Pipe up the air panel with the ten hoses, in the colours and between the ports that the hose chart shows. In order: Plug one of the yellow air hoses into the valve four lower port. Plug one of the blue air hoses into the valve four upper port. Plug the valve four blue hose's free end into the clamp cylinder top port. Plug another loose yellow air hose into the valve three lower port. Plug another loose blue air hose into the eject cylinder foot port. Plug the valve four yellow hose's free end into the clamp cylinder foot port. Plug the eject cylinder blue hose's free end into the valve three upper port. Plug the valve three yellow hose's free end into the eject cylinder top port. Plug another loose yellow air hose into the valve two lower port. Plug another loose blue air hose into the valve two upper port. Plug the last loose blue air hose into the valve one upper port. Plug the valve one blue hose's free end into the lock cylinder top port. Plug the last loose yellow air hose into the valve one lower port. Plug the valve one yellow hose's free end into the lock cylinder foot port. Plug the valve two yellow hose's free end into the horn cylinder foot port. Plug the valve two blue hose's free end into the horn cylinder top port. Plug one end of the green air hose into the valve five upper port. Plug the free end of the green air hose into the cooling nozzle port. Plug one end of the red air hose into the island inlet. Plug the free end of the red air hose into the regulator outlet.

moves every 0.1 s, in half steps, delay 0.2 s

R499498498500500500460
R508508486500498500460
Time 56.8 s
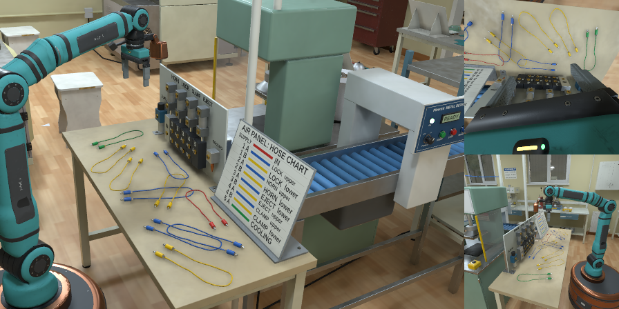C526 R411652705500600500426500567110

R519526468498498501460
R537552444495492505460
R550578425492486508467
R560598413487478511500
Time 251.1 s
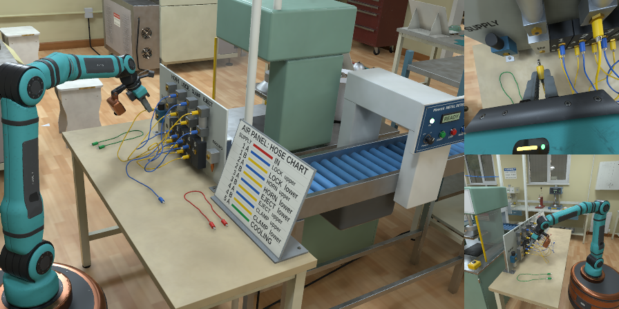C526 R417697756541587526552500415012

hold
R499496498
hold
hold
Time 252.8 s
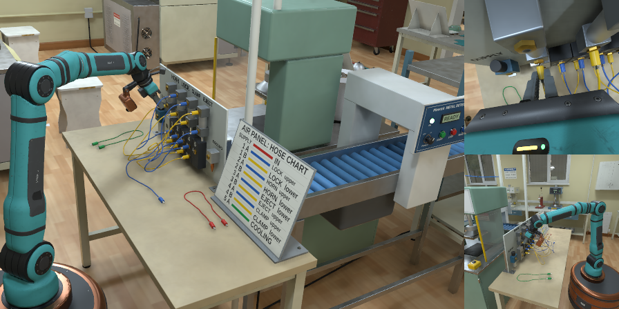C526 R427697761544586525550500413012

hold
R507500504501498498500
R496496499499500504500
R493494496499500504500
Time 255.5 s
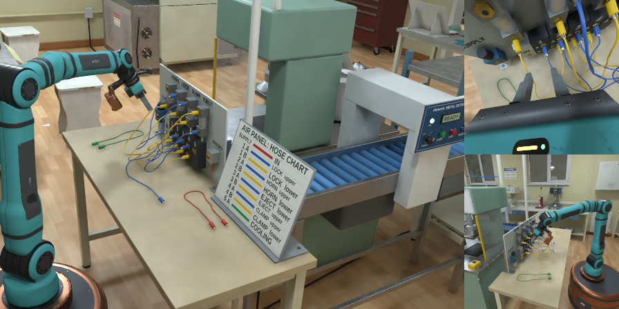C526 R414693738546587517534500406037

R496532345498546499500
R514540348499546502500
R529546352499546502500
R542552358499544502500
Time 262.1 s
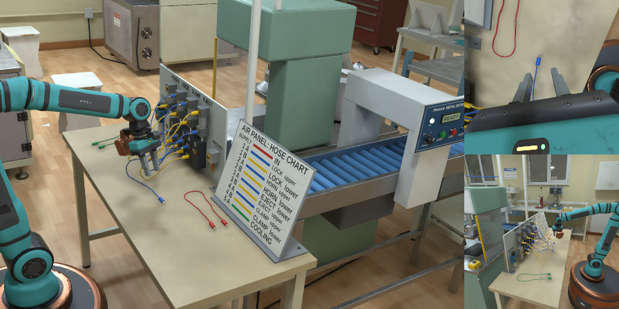C526 R435721647532592479446500416038

R502536501
R500516500
hold
hold
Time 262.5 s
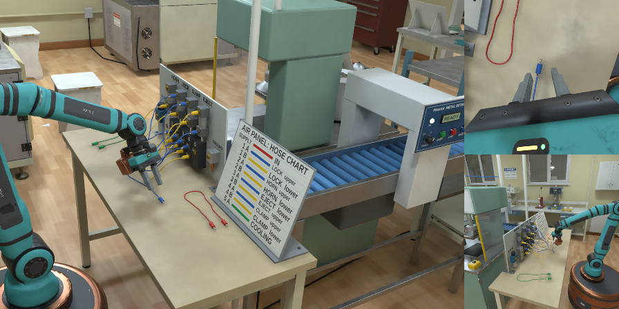C526 R437732647540588474445500417038

R502508501
R506520502498500499500
R512536503
R513542504
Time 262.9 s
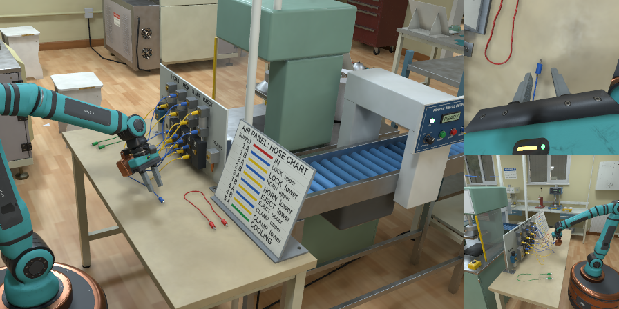C526 R437733647540588474445500417038

R515544500
R513538497
R512530495
R507520496
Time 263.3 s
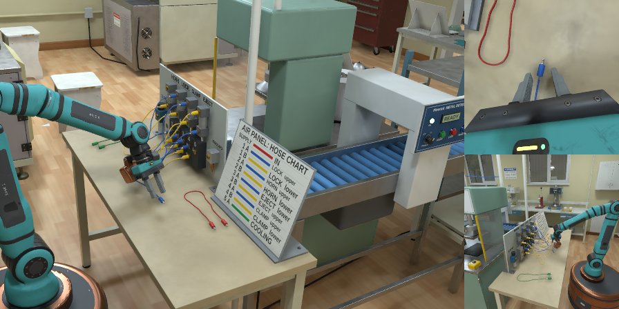C526 R440741648540587473445500417038

R504510495
hold
hold
hold
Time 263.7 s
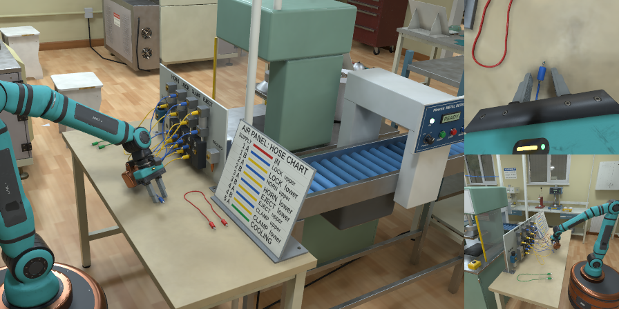C526 R441744647540587473445500417038

R498498499500502500462
hold
hold
R500498500
hold
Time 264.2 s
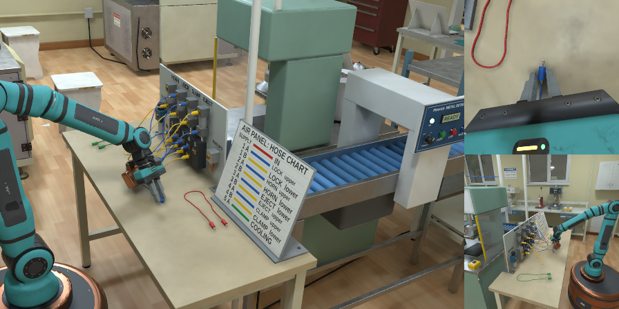C526 R441744647540587473444500417013

hold
hold
R488474492500492500500
R477446487500486500500
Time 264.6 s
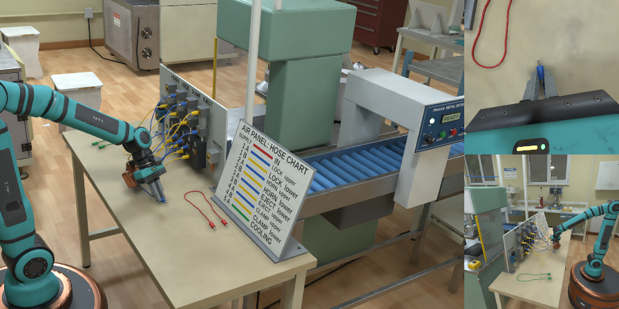C526 R441744647540587473444500417012

R453414483502478501500
R435396486502476501500
R418388498500472500500
R407386513500470500500
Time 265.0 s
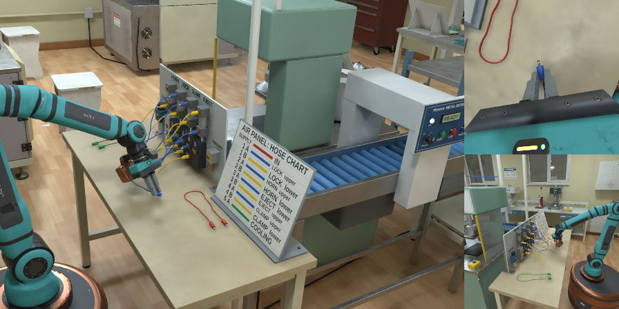C526 R435732645543588478453500412012

R403390535500468500500
R405396556500466500500
R414404578500462500500
R420408594500460500500
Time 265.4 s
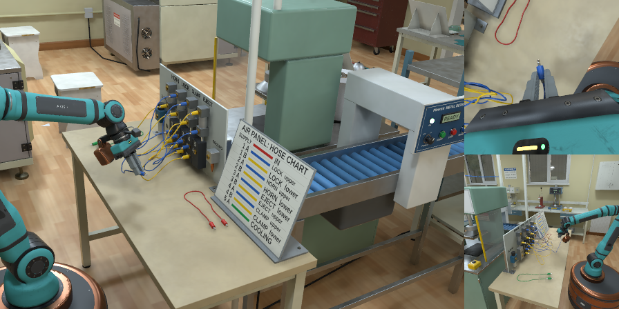C526 R419713650547587486471500404012

R428414609501460502500
R435420619501460502500
R445426628501462502500
R452428632500462500500
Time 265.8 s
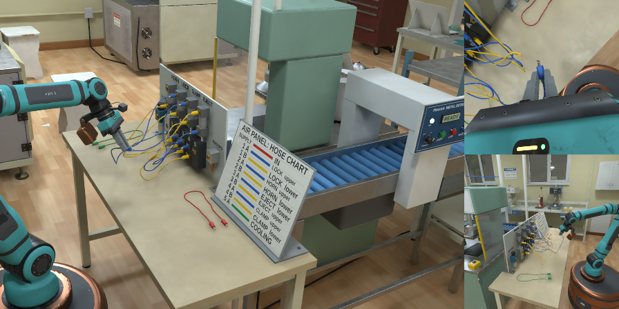C526 R406698667548587497494500400012

R459432638500462500500
R468436643500462500500
R477442647502464501500
R487446650502466501500
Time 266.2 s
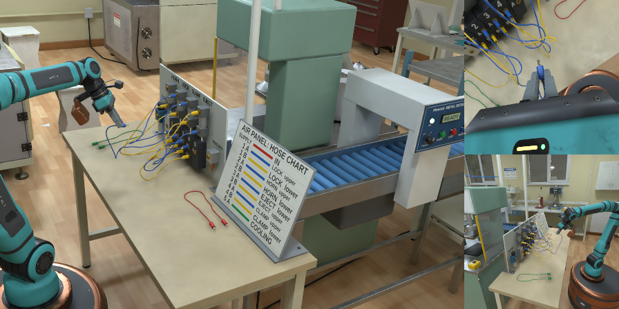C526 R398686690548588507517499401012

R499452651502466499500
R509458652502468499500
R525466648502472499500
R537474648502476501500
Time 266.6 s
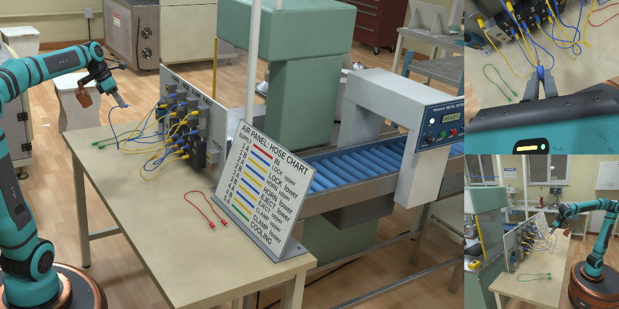C526 R398677716545588517536500407012

R554484640500480500500
R569494632500484500500
R579504612
R581510589502494499500
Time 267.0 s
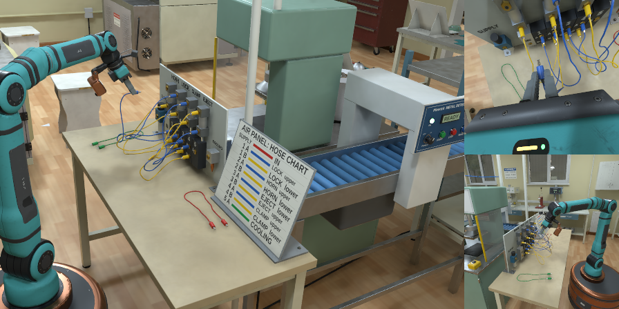C526 R406674741542588523548500412012

R569512563502496499500
R554510544
R533506524
hold
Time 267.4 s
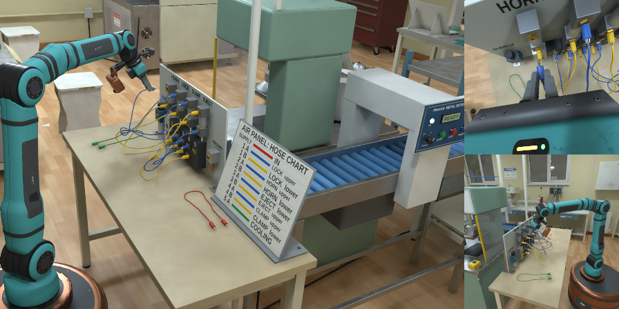C526 R418676755541588524551500414012

hold
hold
hold
hold
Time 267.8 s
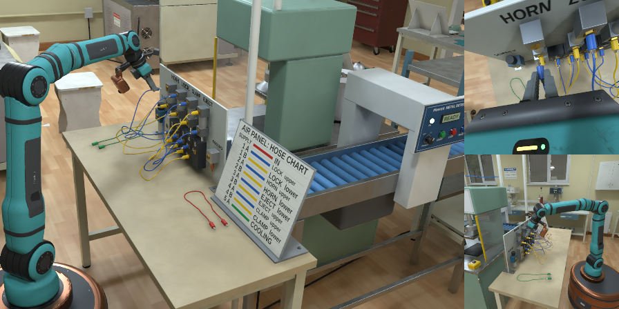C526 R420677757542587525551500414012

hold
R508498502
R514498508499500502500
R520498512
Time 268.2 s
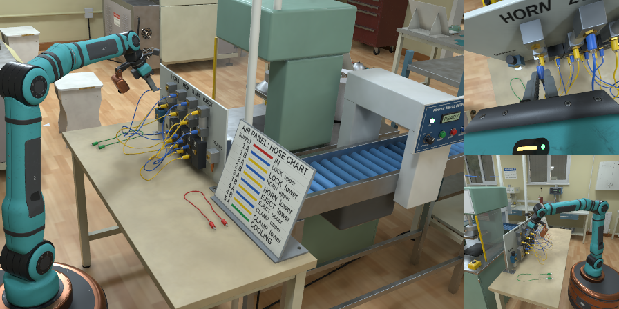C526 R421677757542587525551500414012

R521496512
R519496507
R517498507
R517500507501500498500
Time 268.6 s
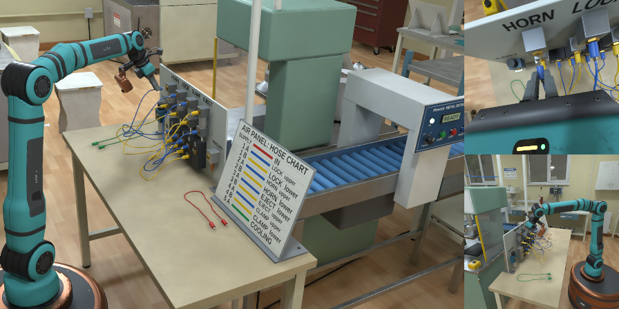C526 R424677759541588524551500414012

R519498507501500496500
R520500510504500495500
R523502513
R527502516506500493500
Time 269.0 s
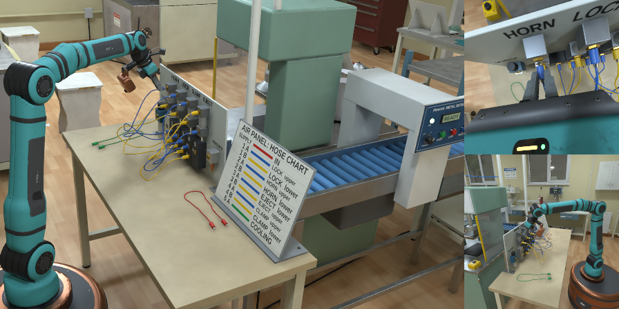C526 R426677760542588524550500414012

R531504517507500491500
R529504516
R523504513
R509500505502498499500
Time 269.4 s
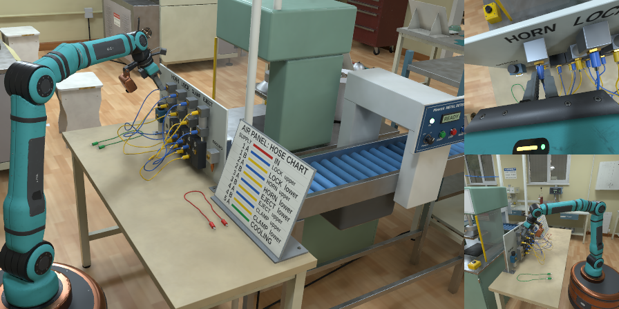C526 R428677761543587525550500413012

R498496499499498504500
R497494497
R495494495499500502500
hold
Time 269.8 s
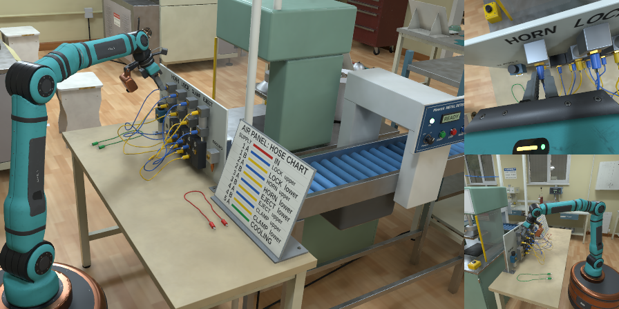C526 R428677761540588524550500414012

hold
hold
R497496495500500500510
R497496495500500500508
hold
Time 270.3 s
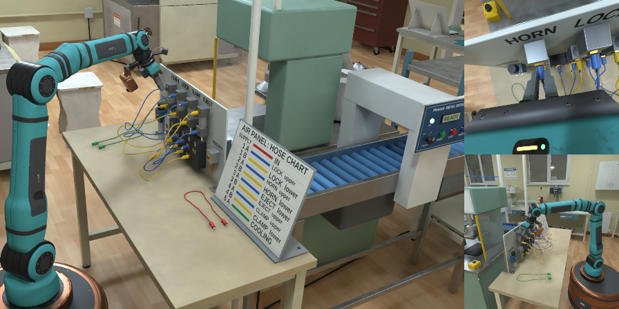C526 R428677761541588524550500414014

hold
R490490493501502498500
R469476483501502496500
R438464478501512496500
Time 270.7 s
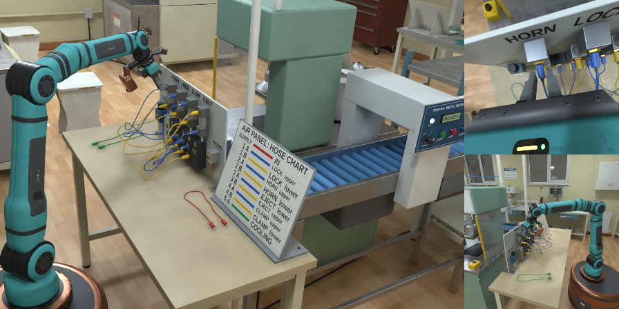C526 R427677761541588524550500414020

R407462478501528498500
R387474489500550500506
R378492499500570500500
R381508508500584500500
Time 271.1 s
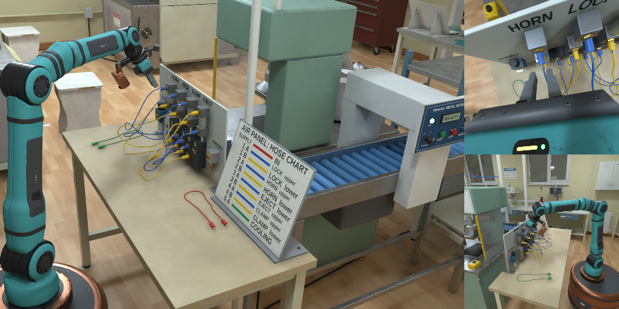C526 R416672758544587520542500409024

R386524514500592500500
R395536518500596500500
R400542517500598500500
R405550519500600500500
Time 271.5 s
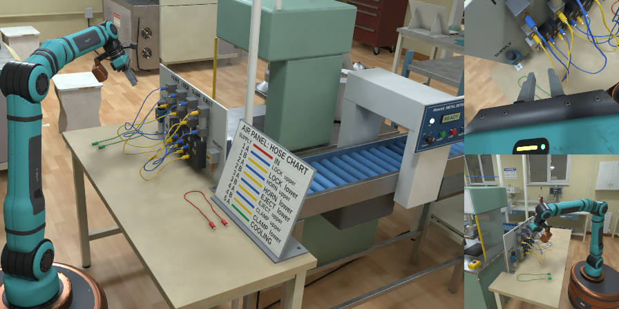C526 R396673760549587497493500400026

R410556518500602500500
R417564516499602502500
R421570513499604502500
R428576511499604502500
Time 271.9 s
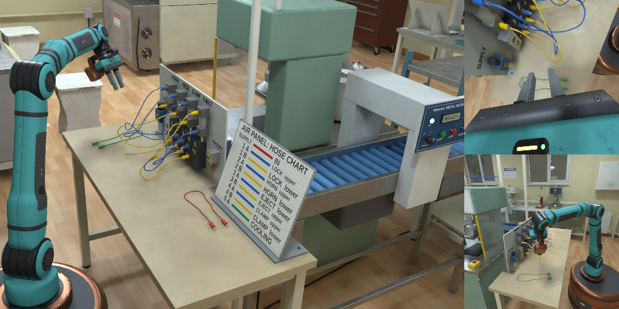C526 R379682763539587471438501421026

R437580509499604502500
R446584506499604502500
R454586502499604502500
R461594497499602502500
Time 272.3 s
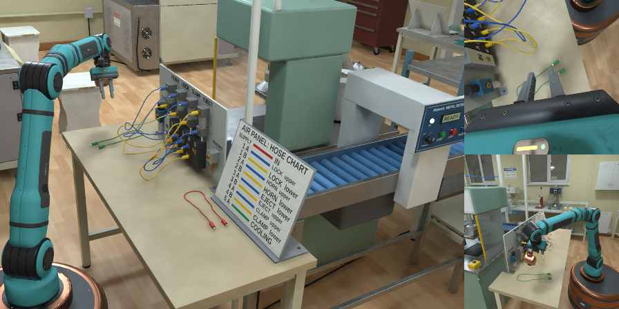C526 R367696766514587454404501472026

R469602493502598501500
R474608489502588501500
R481608486502574501500
R487594488500558500500
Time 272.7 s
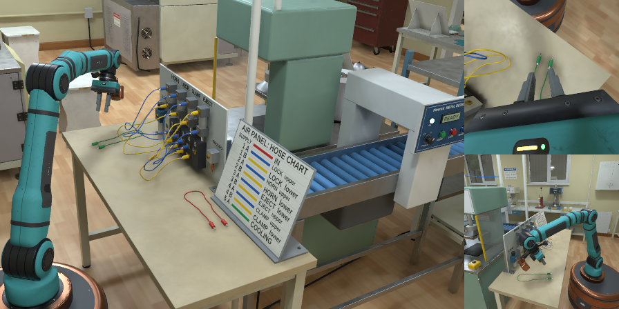C526 R360713766485587454405501532026

R493576490500542500500
R498550491500526500500
R500524494502512501500
hold
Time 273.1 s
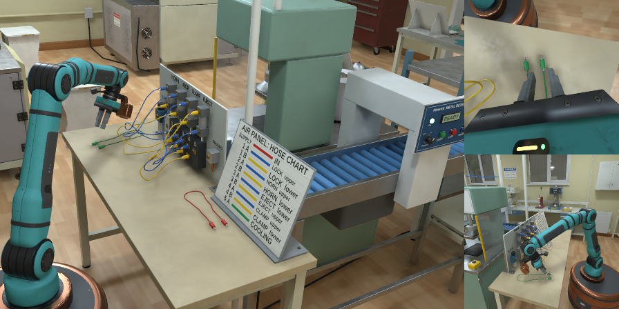C526 R358730764470587461421501562026

hold
hold
hold
hold
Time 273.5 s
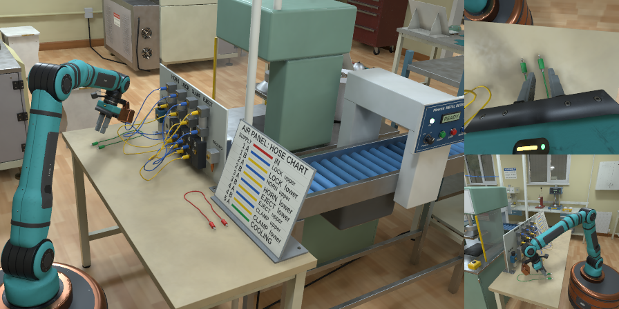C526 R358732764469587463423500564026

R501496496
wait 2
R498508493
R493520488
R488534482
R485538479
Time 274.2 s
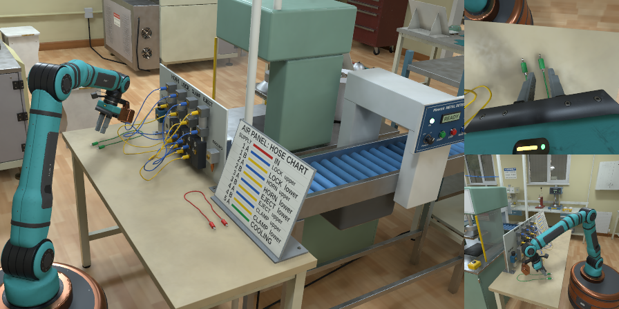C526 R358732763469587463423500564026

R485540479
R485538481
R488532484
R493522488
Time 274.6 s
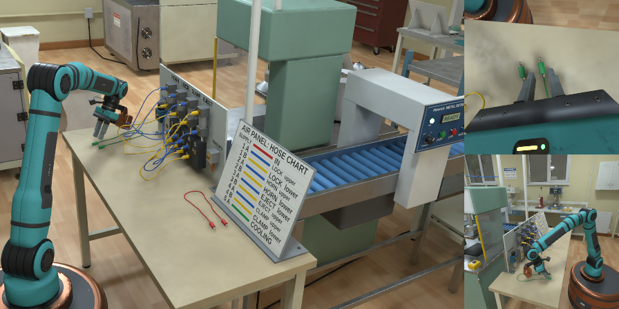C526 R355739760469587463423500564026

R496510493
R499502496
hold
R501498498500500500474
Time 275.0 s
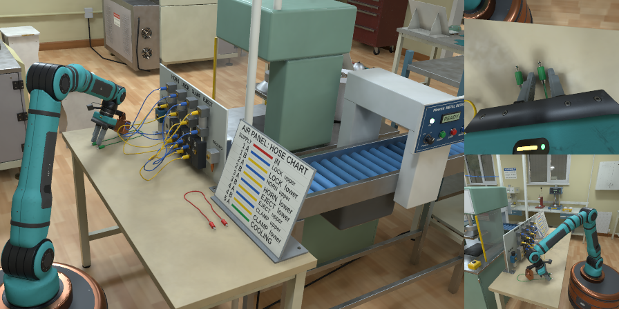C526 R354744759469587463423500564026

hold
hold
hold
hold
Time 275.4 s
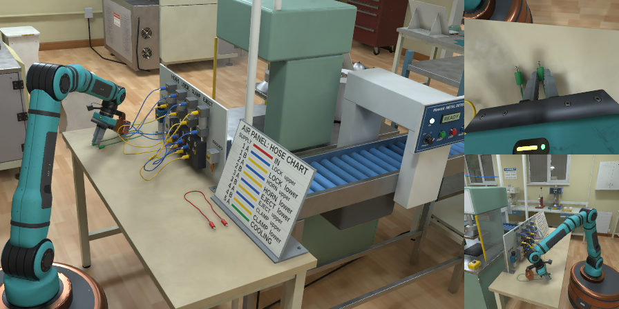C526 R354744759469587463423500564012

hold
R502468499502504499500
R502438501502510499500
R503394503502518499500
R503370505500526500500
R502352509499538502500
